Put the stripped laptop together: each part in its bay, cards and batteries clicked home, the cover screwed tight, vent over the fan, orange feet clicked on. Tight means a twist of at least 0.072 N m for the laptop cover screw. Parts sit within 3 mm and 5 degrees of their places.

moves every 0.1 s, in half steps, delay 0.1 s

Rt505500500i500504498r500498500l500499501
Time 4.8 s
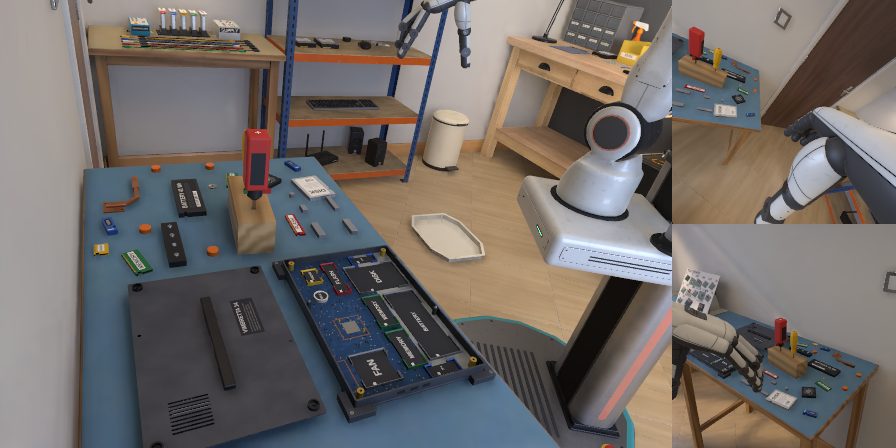C532 R576558560500600500401500511136t521485675i530648677m506649678r482650673l460647646e674479482

Rt523509501r500487502l499488506
Rt523523503r498481503l495483508
Rt518542504i500501500r495480503l495483507
Rt510544501i500498501r495480501l496483506
Rt507547495i500499501r498481500l497482504
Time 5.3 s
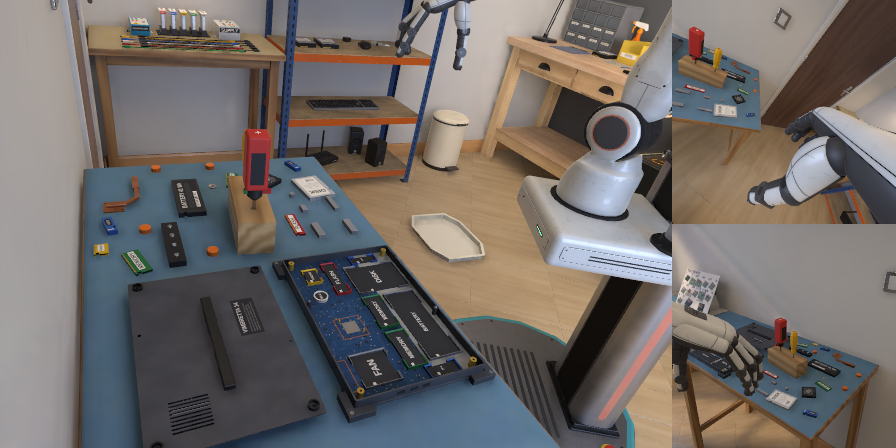C532 R576558560500600500401500511115t545515679i530653675m506649678r479629676l455629654e674479482

Rt507546489i500501500r500481499l498482504
Rt506544483r502481498l499482502
Rt503541478r502482497l502483501
Rt500538475r503482496l505484500
Rt497533473r503483495l506485499
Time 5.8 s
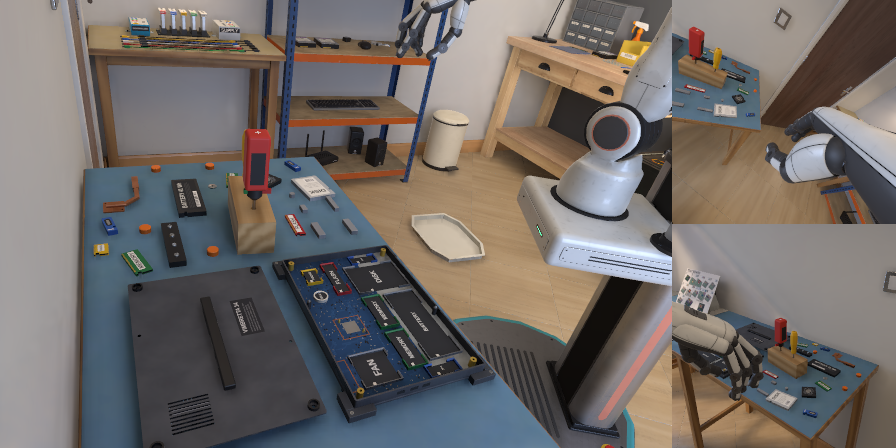C532 R576558560500600500401500511045t555584658i530651676m506649678r479598673l454600659e674479482

Rt497524476r502483494l506485498
Rt497513484r502483493l506485497
Rt502505492r502484492l506485496
R494492490t511502494r502485491l506485495
R482480473500502500500t508501496r502485491l506486494
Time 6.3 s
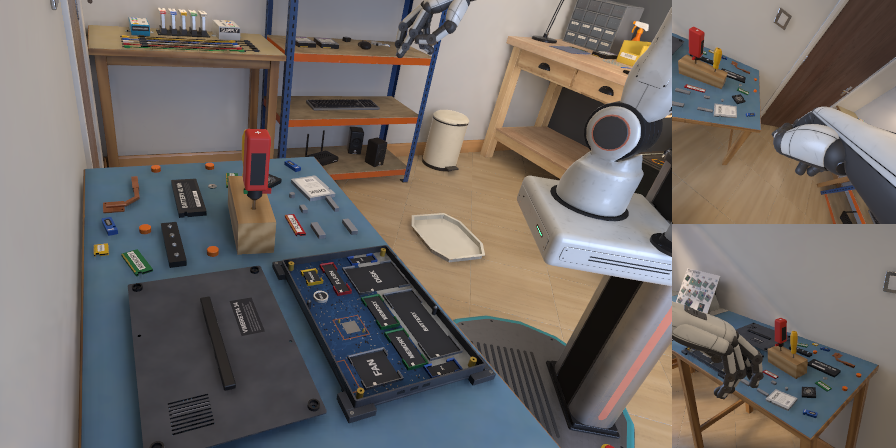C532 R576558560500600500401500511015t553614630i530651676m506649678r483571663l464576655e674479482

R468484448500506500500t505499498r502486490l506486494
R454502427500510500500t505499498r502487489l505487493
R445520414500514500500t506499498r502488489l505487492
R444526413499516502500t505500498r502488488l505490493
R445530411499516502500t504501497r502489488l508491493
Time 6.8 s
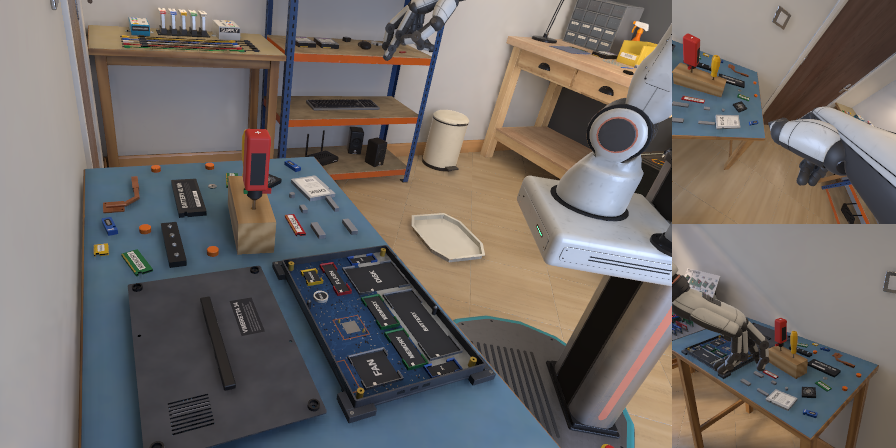C532 R565558543502600500402501520015t565614625i530651676m506649678r486550646l465557646e679480480

R445532411499516502500t503502497r501490487l510495494
R445532411501518503500t503502497r501492488l508503498
R443532410501520503500t503502497r500495490l507505500
R442532412498520504500t504501497r500498492l507505499
R442532412498520504500t504501497r500499494
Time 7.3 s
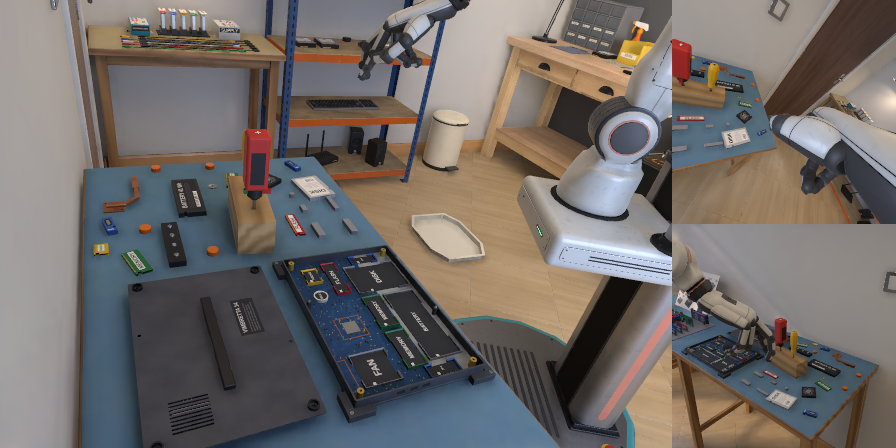C532 R549567519501600501407501537013t571616621i530651676m506649678r488537627l471543636e679480485

R445532411499520502500t504501497r500500494l506505500
R446532412499520502500t503502496r500500494l506505499
R444532413498520504500t503502496r500501494
R445532415497520501500t502502496r500501494l506504499
R445532414497518501500t502501496r500501495l507504498
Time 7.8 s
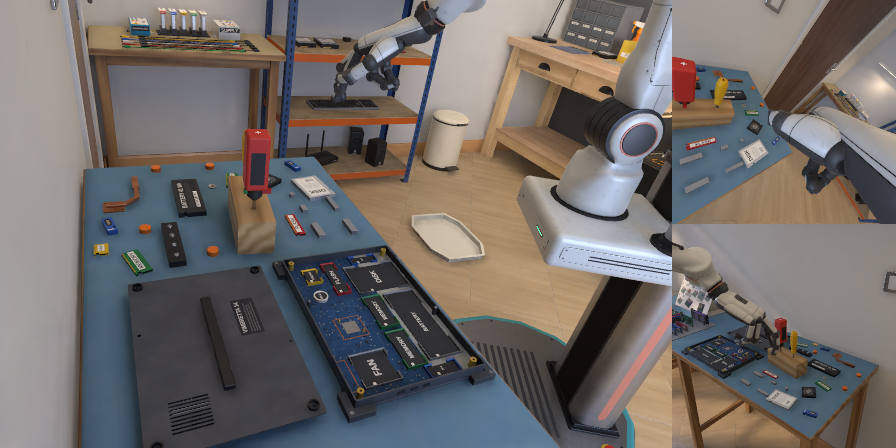C532 R533576495501600501416500554010t576619615i530651676m506649678r488537618l473542631e664479488

R444532413499518502500t501501496r500501494
R445532414499518502500t501501496r500501495l506504498
R445532414499516502500t499500497r500502495l506504498
R446532416499514502500r500502495l506504498
R449528420499512502500t499500500r499502495l506504498
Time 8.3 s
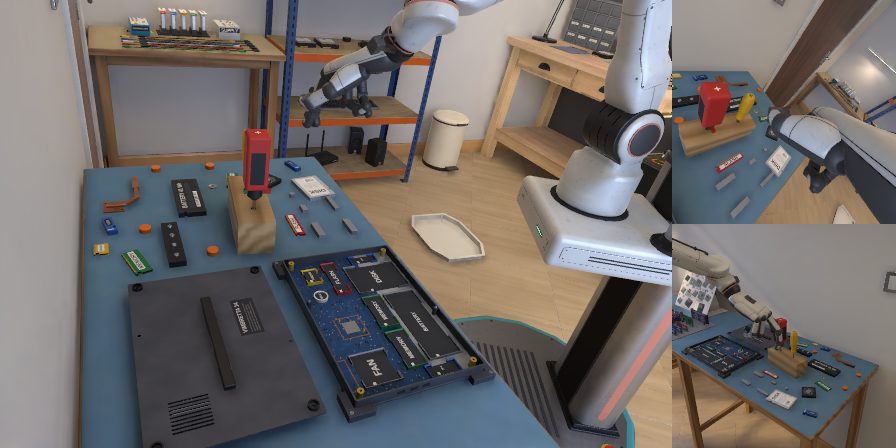C532 R518585472501600501426500568008t577621609i530651676m506649678r488540609l475542626e641483481

R454526427497508501500t502500502r499502495l506503498
R463520441497506501500t503500503r499502495l506503498
R478512464t502500503r500502495l505503498
R491502486t501500502r500502495l505504498
R500498500r500503495l505504498
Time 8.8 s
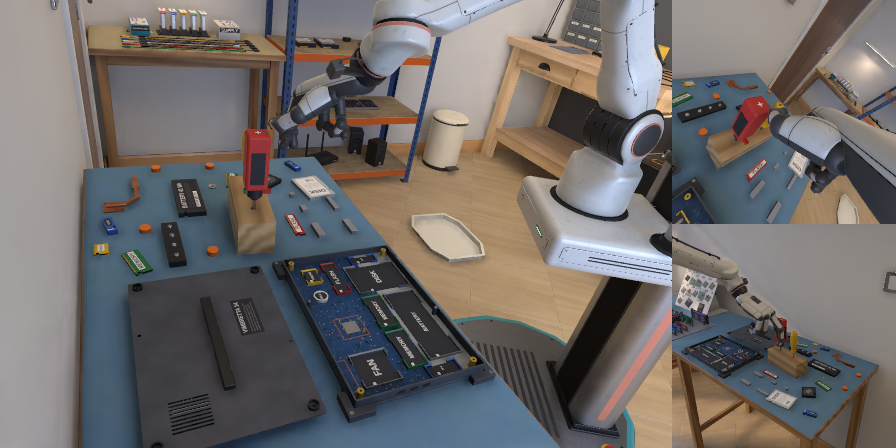C532 R507591456501600501431500573009t579620612i530651676m506649678r487543601l476541621e625492471

Rr499503495l505503498
Rl505503498
Rl505503498
Rl504503498
R504496505l504503498
Rl504503497
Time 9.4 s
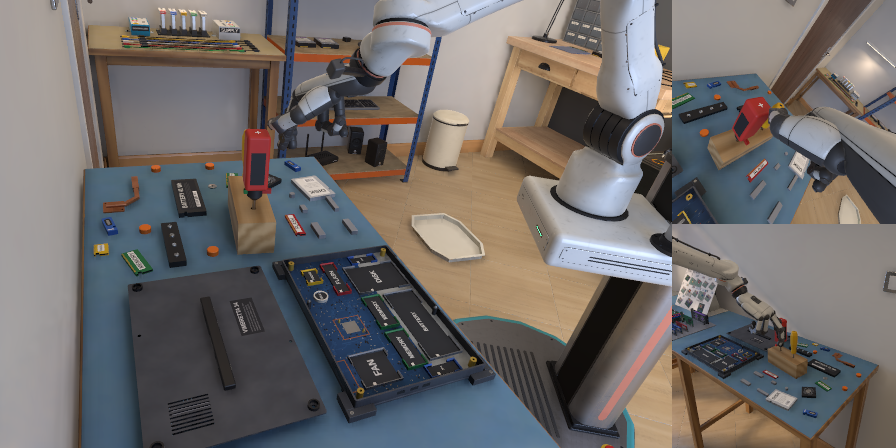C532 R507591456500600500431500572008t579620613i530651676m506649678r487547595l477541617e625492471

hold
Rl504503497
Rl504503497
Rl504503497
R504504502r500499501l505502496e500508500
R504518502e500522500
R504534502l505502496e500536500
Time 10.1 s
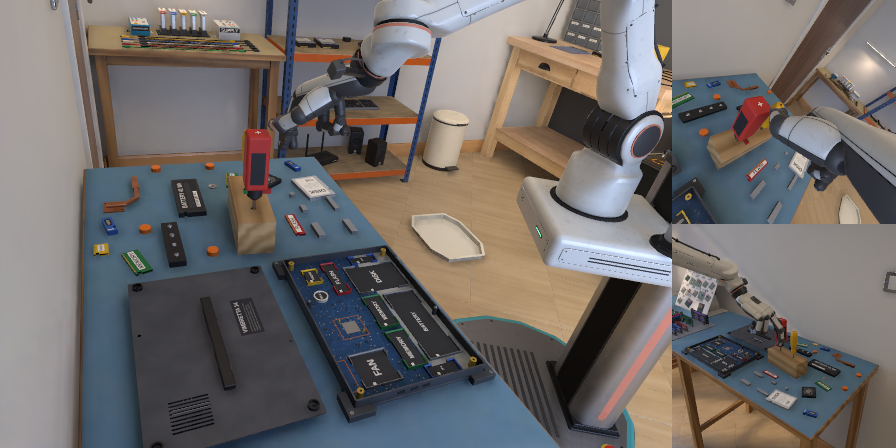C532 R508592456500600500431500572008t579620613i530651676m506649678r487548594l477542614e625492472

R501546503e498544499
R501550503e496546498
R504548502l504502496e498544499
R504542502e500542500
R504538502e500542500
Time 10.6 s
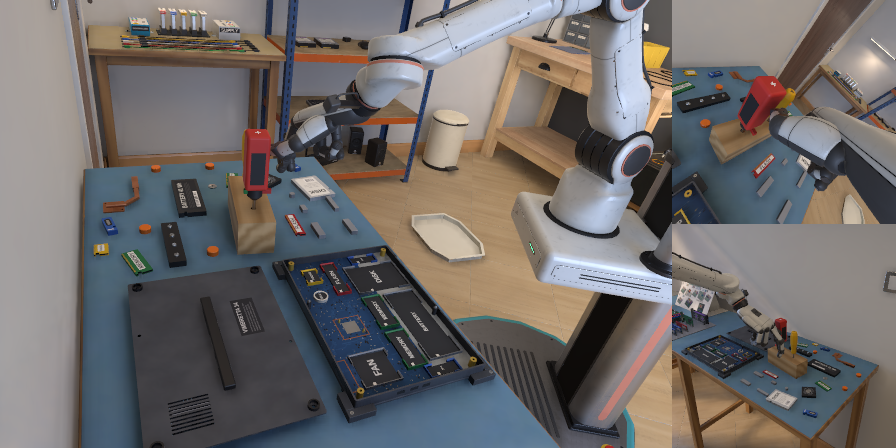C532 R508605456500600500431500572008t579620613i530651676m506649678r487548594l478542612e625503471

R501538503e500542500
R502538501l504502496e500542500
R502540501e500542500
R504538502e500542500
R503538504e500542500
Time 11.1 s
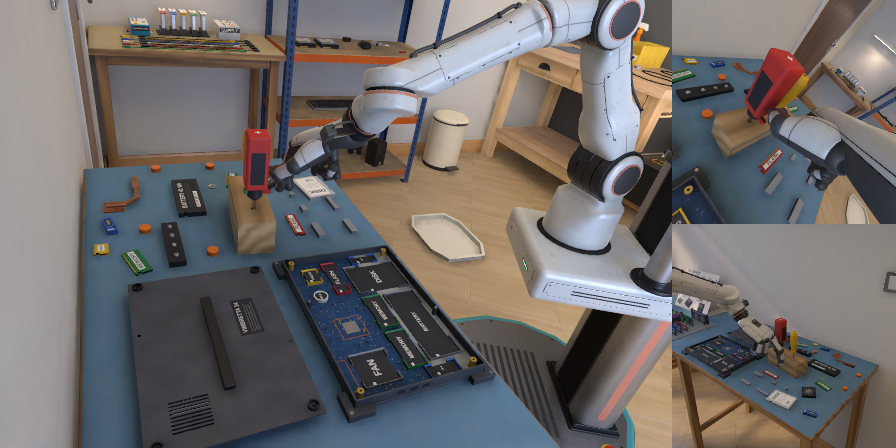C532 R508616456500600500431500572009t579620613i530651676m506649678r487548594l478542612e625515471

R501530503e502540501
R502518501e504532502
Rt502500498
Rt502499497
Rt503497497
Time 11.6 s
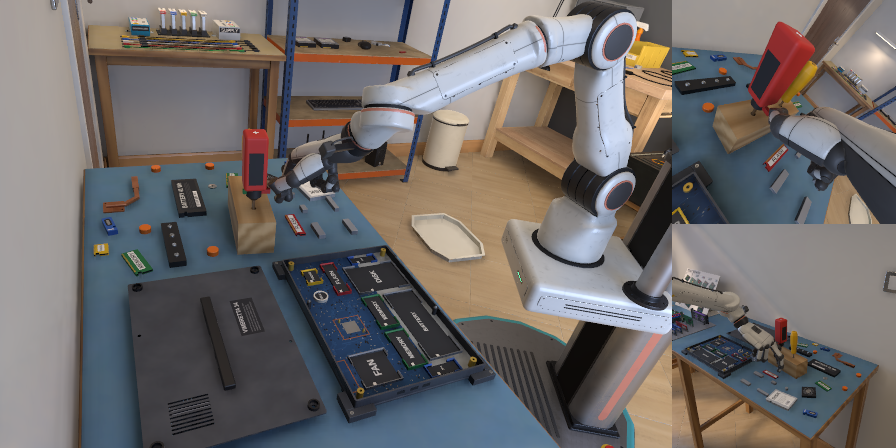C532 R508622457500600500431500572008t579621612i530651676m506649678r487548594l478542612e626523472

Rt503496498
Rt502497498
Rt499499497
Rt496503497
R501500503t494506497
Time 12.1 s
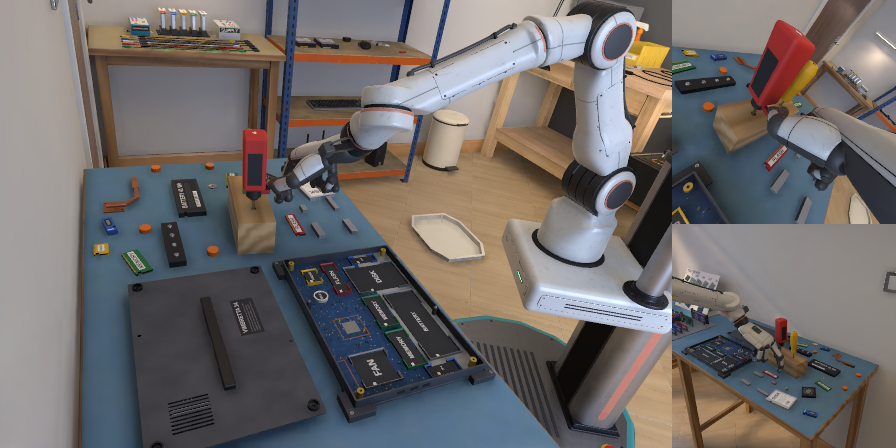C532 R508622456500600500431500572011t579618607i530651676m506649678r487548594l478542612e625523472

R497516505t500504502
R495530509t502501506
R498536508t508498507
R497530505500502500500t511498504
R501520503t507499500
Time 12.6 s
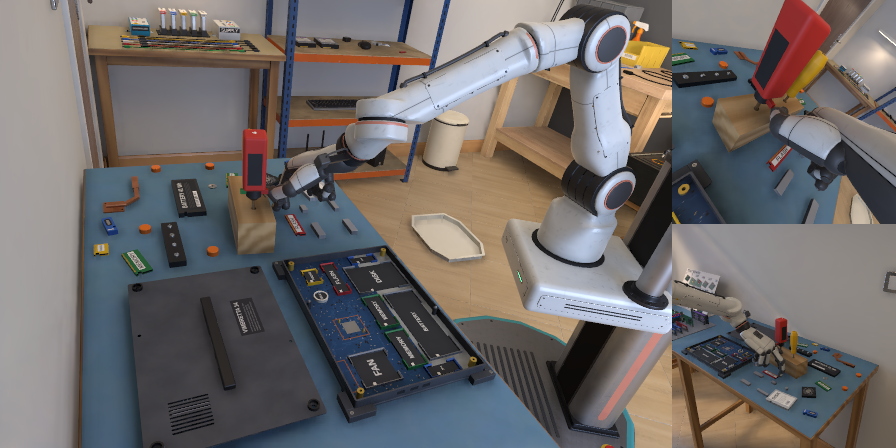C532 R507628458500600500431500572007t581621611i530651676m506649678r487548594l478542612e623524471

R502514501t506499499
Rt504498498
R502508501t503497498
hold
Rt501498499
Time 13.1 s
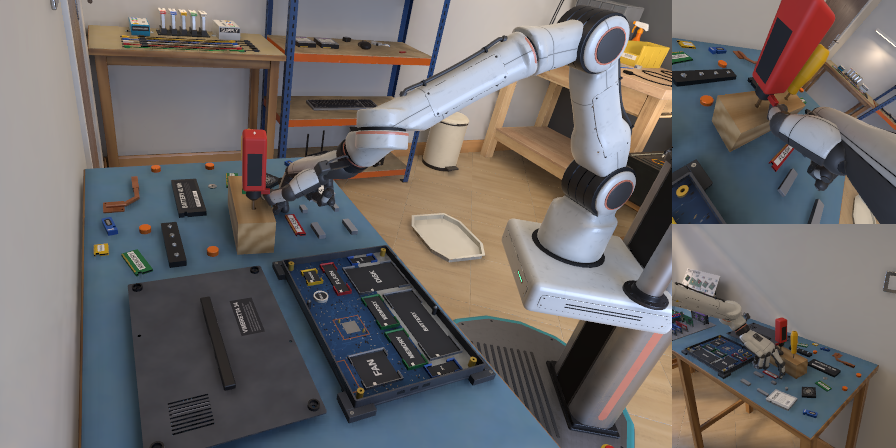C532 R506630458498600500432498573007t584621607i530651676m506649678r487548594l478542612e623525471

R504504502500500496500t497500498
R506504501t494502497m500500501
R512502499t492503496
R521502495t491504495
R531502491t497502500m498497501
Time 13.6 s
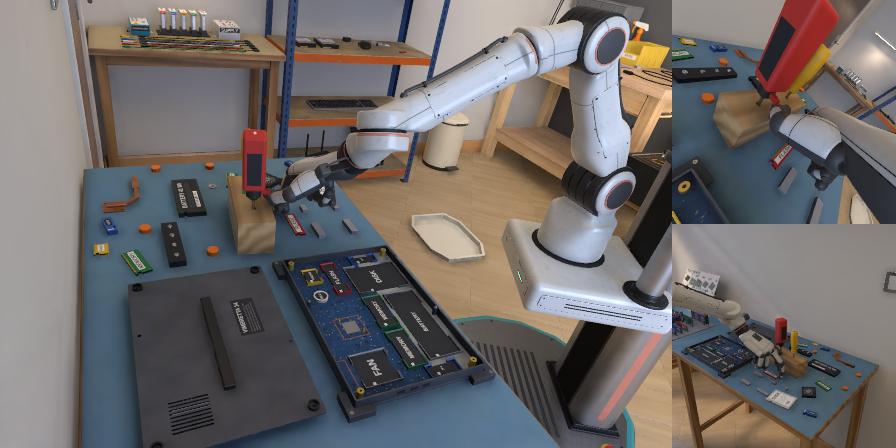C532 R507630457499600502431498573008t577623603i530651676m507652678r487548594l478542612e623525470

R538502488t503499507m497493502
R539502486t506497509m497489501
R535502489t504497507m498485501
R528504494m500485501
R518502496t501499502m501488501
